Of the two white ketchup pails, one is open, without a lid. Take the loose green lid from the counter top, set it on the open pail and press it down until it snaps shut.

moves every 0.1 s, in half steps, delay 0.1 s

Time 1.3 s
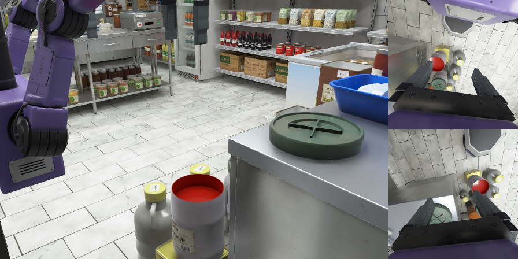C522 R497525440500600500438500579094e426511459 L419530519500600500438500579094e356514559

hold
R500502500498498500500
R506506500497492503500
R515518500489480507500
R527530501483466513500
R540544502474448519500
R553556505470430526500e548516496
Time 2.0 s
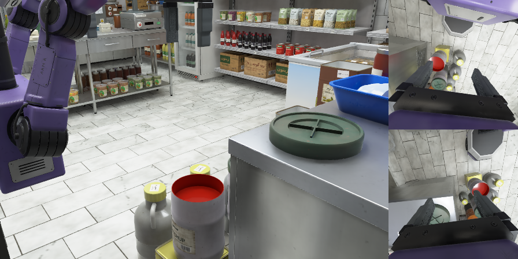C522 R498527440497600496432501573094e428512459 L419530519500600500438500579094e356514559

R566566506465412534500e556520494
R577572509462398538500e564526494
R590576512461384543500e571534496
R601576518460372547500e575540495
R614576525463364551500e579546492
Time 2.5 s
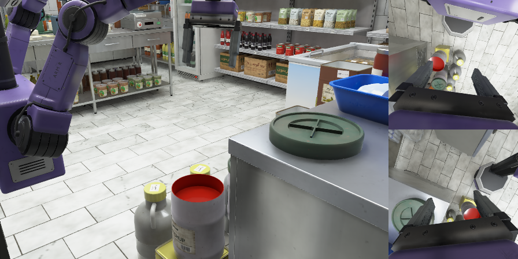C522 R513541441486592464402491516094e442518458 L419530519500600500438500579094e356514559

R623572531464360554500e578552490
R629568535466358554500e578554489
R631562537468360553500e573556486
R632556539470364551500e567556481
R629546535471372547500e562558478
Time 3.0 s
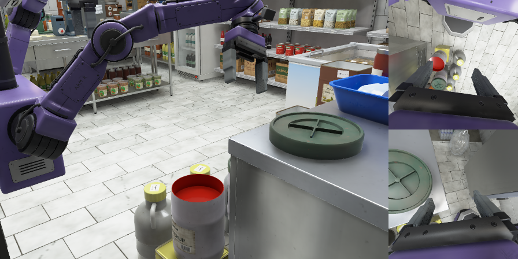C522 R536554447503578437436453439094e458528457 L419530519500600500438500579094e356514559

R623536529472382542500e556556476
R616528518472394536500e549554475
R605520508471406532500e541552473
R594512497471418526500e536546472
R581508488474430521500e532540471
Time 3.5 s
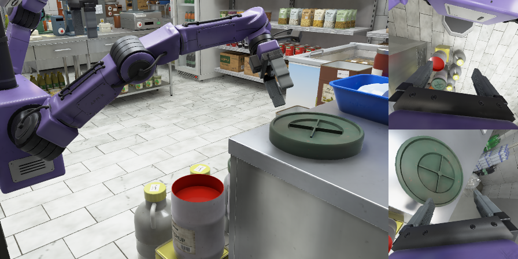C522 R557561452528571435500432426094e466537454 L419530519500600500438500579094e356514559

R569504480478442518500e524536473
R556502477481454513500e523528476
R544500478482466511500e516524481
R530498482487478507500e509518485
R518500489493486504500e506510492
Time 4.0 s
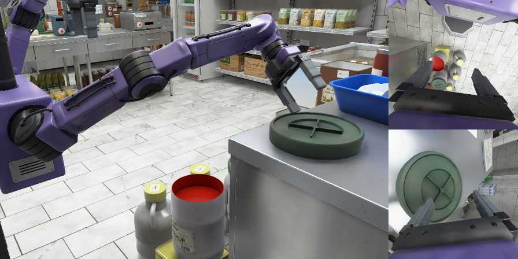C522 R571562448545565439536424446094e472545449 L419530519500600500438500579094e356514559

Re503504495
hold
hold
hold
R500508500
R500516500
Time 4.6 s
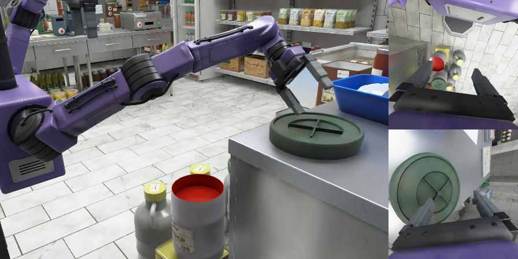C522 R573562447547565440539424449094e472546448 L419530519500600500438500579094e356514559

R500524500
R499526502
R487520516
R473510534
R459504550
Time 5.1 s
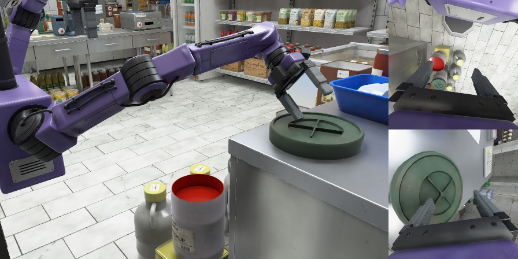C522 R572566448547564440539424449094e472546446 L419530519500600500438500579094e356514559

R451502560
R452502562
R457500556498500500500
R465488548498500499500
R469474541495500495500
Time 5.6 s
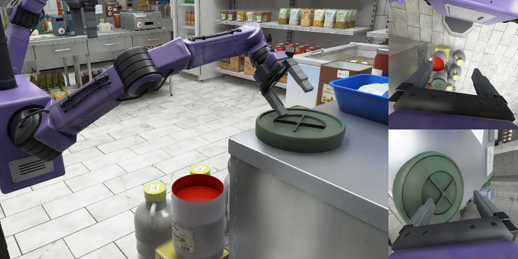C522 R563566459547564439539423450094e469540445 L419530519500600500438500579094e356514559

R461470551487502489500
R447474569477502483500
R433484587470500479500
R429492592466500473493
R435508585464500472500
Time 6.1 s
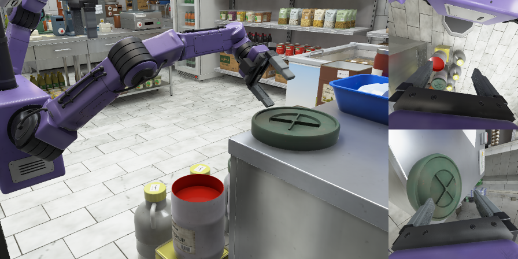C522 R554562472553552432532414459094e464534452 L419530519500600500438500579094e356514559

R447526567464500472489
R462548547464502472500
R475566531464502472489
R485578520464500474500
R489582515464500474493
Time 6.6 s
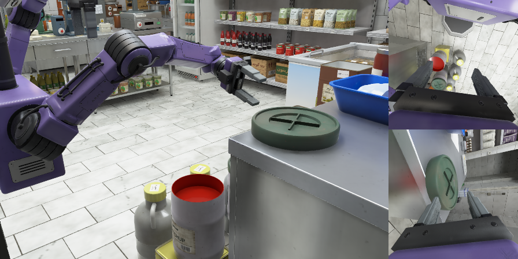C522 R546567482559526424515403479065e462534461 L419530519500600500438500579094e356514559

R491574513469500477500
R492562508475500482500
R495540505482500488500
hold
hold
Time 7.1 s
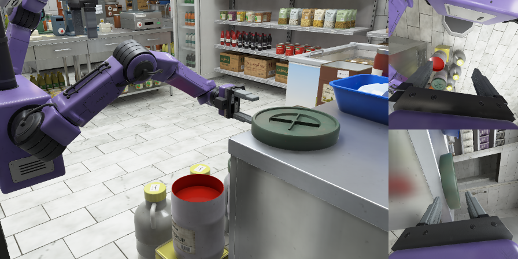C522 R544581485561501421500400500058e463542471 L419530519500600500438500579094e356514559

hold
hold
R508500490500500500497
R513502480502500500493
R521502470
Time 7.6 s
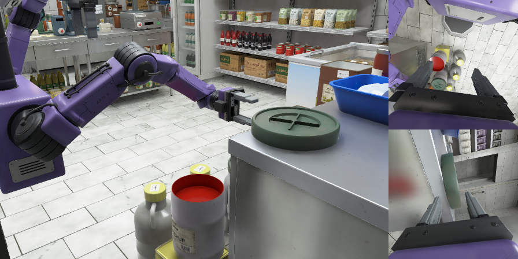C522 R544582484561499421500400501051e463542471 L419530519500600500438500579094e356514559

R523502467502500500497
R523500469
R520500472
hold
hold
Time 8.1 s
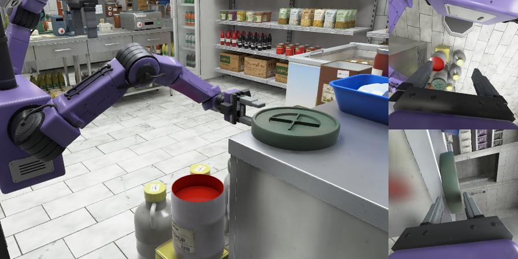C522 R548582479561500421499400500048e465542468 L419530519500600500438500579094e356514559

hold
R501500498500500500460
R500500500500500500460
R500500500500500500460
R500500500500500500490
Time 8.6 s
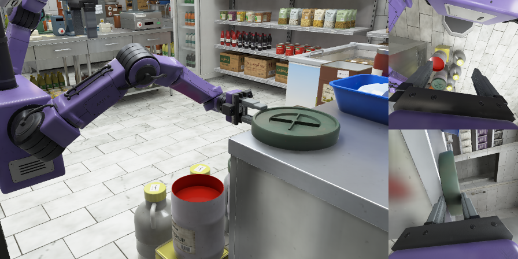C522 R549582478561500421499400500037e466542467 L419530519500600500438500579094e356514559

R500498500500500500490
R500486500500500500490
R500472500
R500460500
R500458500
R500468500
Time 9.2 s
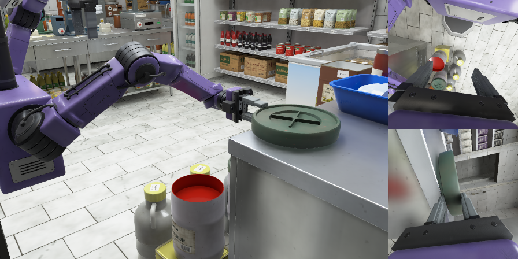C522 R549578478561501421500400499037e464540466 L419530519500600500438500579094e356514559

R500480500
hold
hold
hold
hold
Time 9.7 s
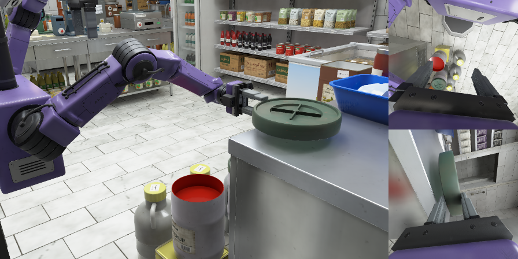C522 R549575478561500421500400499037e464539466 L419530519500600500438500579094e356514559

R491500513498492500500
R482500527498482500500
R468500545498470500500
R459500558500460500500
R455500565500454500500e482464463
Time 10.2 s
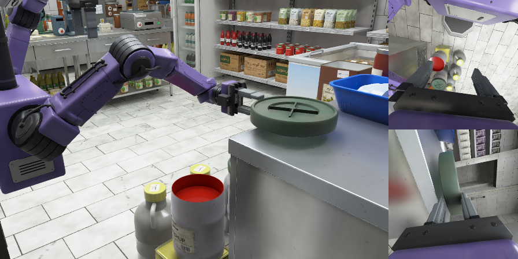C522 R546575483571500429500400500037e462535463 L419530519500600500438500579094e356514559

R454500570500452500500e484468461
R456500569500450498500
R458498569500450498500
R460498570500448498500
R461500568498450500500
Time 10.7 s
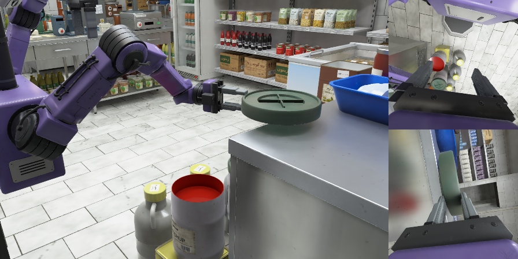C522 R537575496590500457500400500037e459530456 L419530519500600500438500579094e356514559

R465500567498448500500
R469502564498450500500
R470502561500448500500
R471506555500448500500
R471514547500448500500
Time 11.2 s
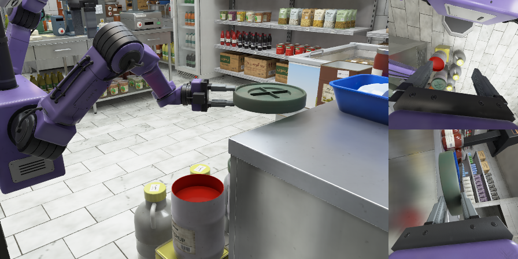C522 R531576508599500487500400501037e459528449 L419530519500600500438500579094e356514559

R465526540500450500500
R450548540500456500500
R434574542500462500500
R420596535500468500500
R413610522500472500500
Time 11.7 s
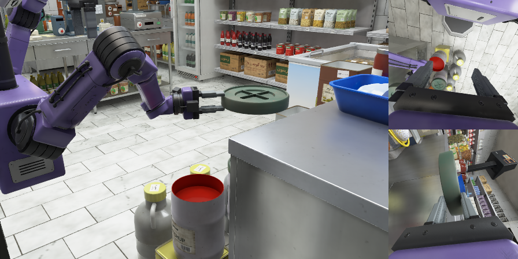C522 R521586517598500520500400501037e461530443 L419530519500600500438500579094e356514559

R410618511500474500500
R410622504500476500500
R412622502500476500500e517540593
R412624502500476500500
R410624504500476500500
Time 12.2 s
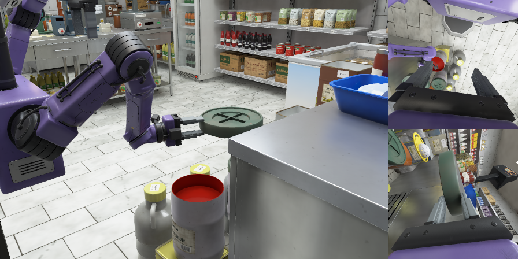C522 R504609518593500536500400501037e464536459 L419530519500600500438500579094e356514559

R412624504500476500500
R412626504500476500500
R416628503500476502500
R424632501499476502500
R438636499497478505500
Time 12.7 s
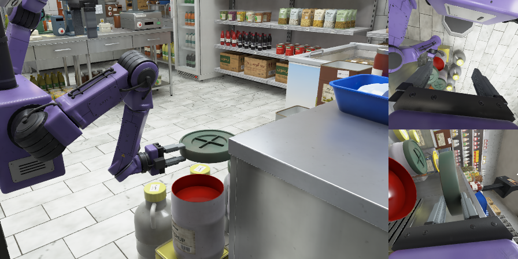C522 R487634519586500550500400501037e462553484 L419530519500600500438500579094e356514559

R454642497496478507500
R468640496495482512500
R482624494493484512500
R492598494493488512500
R499562494
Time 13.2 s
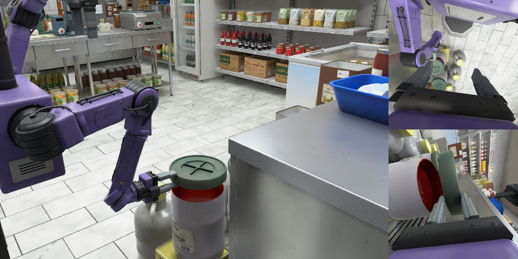C522 R481659518579507561505400505037e461575493 L419530519500600500438500579094e356514559

hold
R500512498
hold
hold
R500500500502500500500
hold
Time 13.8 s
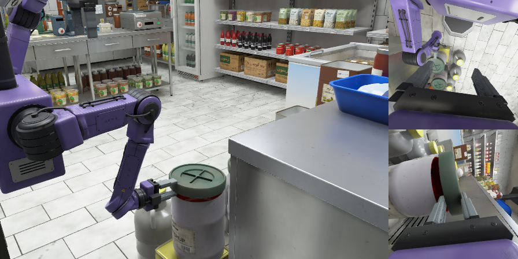C522 R481663518578510562508400506037e462578492 L419530519500600500438500579094e356514559

hold
hold
R506504509499500502500
R512510515497500505500
R514514515496500507500
R511516510496500507500
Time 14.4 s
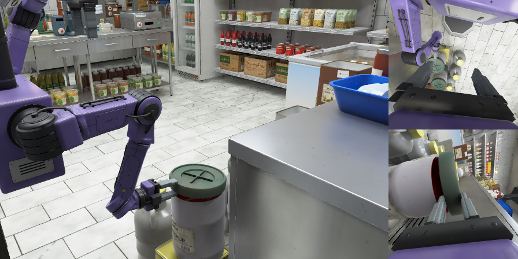C522 R482664518578511562509401506037e463578491 L419530519500600500438500579094e356514559

R502516501
R500514498
R496512493500500500500
R494510491501500498500
R494512491504500493500
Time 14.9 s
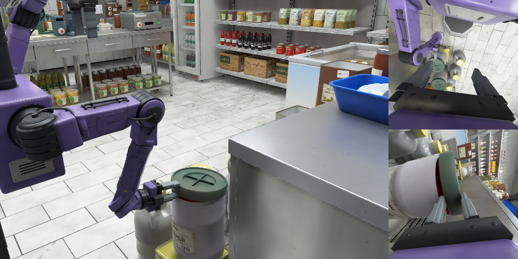C522 R483667519578515561512401508037e464579489 L419530519500600500438500579094e356514559

R494516493508500490500
R494522493509500487500
R495524495508502490500
R494520500504504493500
R491514504499506496500
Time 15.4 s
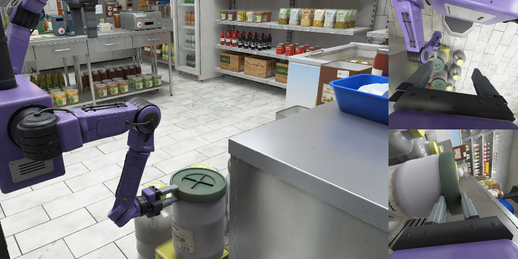C522 R482670518579505562505400501037e459588494 L419530519500600500438500579094e356514559

R490510509498510499500
R489508513496514499500
R487506516496518501500
R488504518496520501500
R487504516496518501500
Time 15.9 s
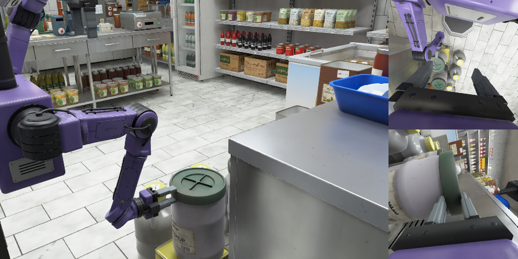C522 R480672520583502555503400500037e458590495 L419530519500600500438500579094e356514559

R489504515499518502500
hold
hold
R492502510500502502500
R492502510
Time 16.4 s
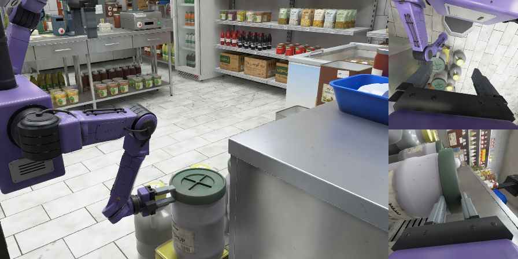C522 R480672521588503547502400501037e457591496 L419530519500600500438500579094e356514559

hold
R494500508
hold
R497502505500498502500
R500502502500500500510
R500504502500500500509
R502502500
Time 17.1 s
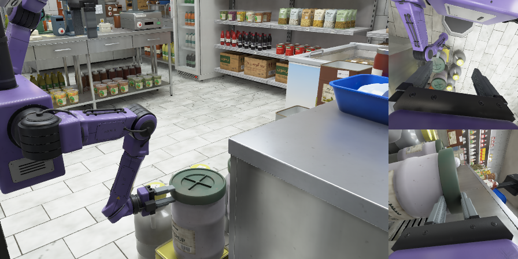C522 R479672521589502546502400501047e457591496 L419530519500600500438500579094e356514559

L500500500
R500500498
R484500496
R470496495
R466480494498502507500
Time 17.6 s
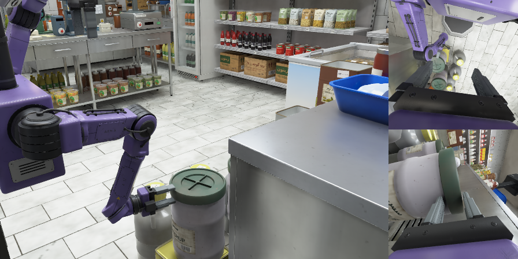C522 R479673521589502546502400501046e456592497 L419530519500600500438500579094e356514559

R472460497495506514500
R485434498492514525500
R496414501490518534495
R510410508489520538500
R527418516488520540484
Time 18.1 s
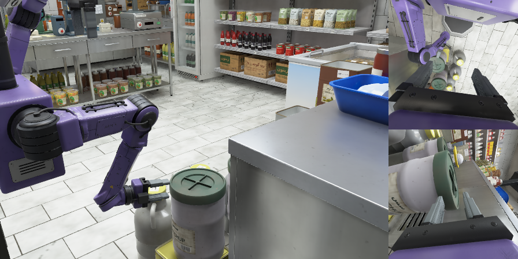C522 R475663520591517539516401505041e464576490 L419530519500600500438500579094e356514559

R551444528488520542500
R572468539488520542484e568480361
R590490547490520544500
R599504549488520542490
R601520549489518540500
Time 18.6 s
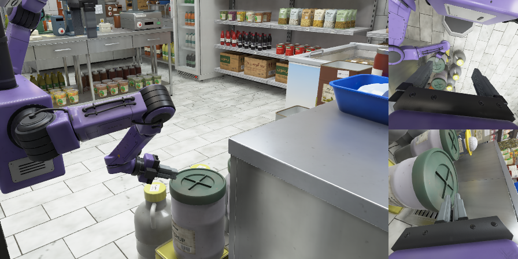C522 R486654526586544524543410509000e477571466 L419530519500600500438500579094e356514559

R594534546491518537500
R577546536493514531500
R559550528495510522500
R535538516
R517524508498502507500
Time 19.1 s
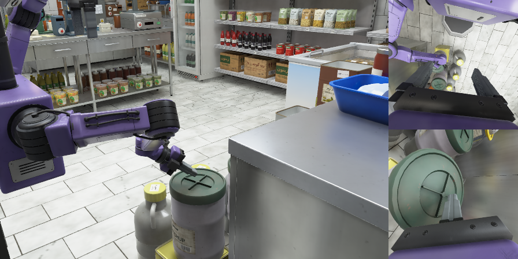C522 R502661534577563512562422508000e478578462 L419530519500600500438500579094e356514559

hold
hold
hold
hold
R502510500
R500528500
